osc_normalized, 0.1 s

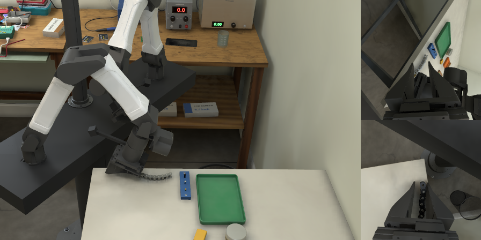R 234 -163 14, -31 -13 -94, -38 92 0, 24. L 257 8 97, 76 -11 -64, 65 12 75, 30. Camera 972 -911 1000, -43 67 -60, 82 57 5

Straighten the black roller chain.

[0.011, -0.010, 0.000, 0.005, -0.003, 0.110, 0.37, 0.000, 0.000, 0.000, 0.000, 0.000, 0.000, 0.20]
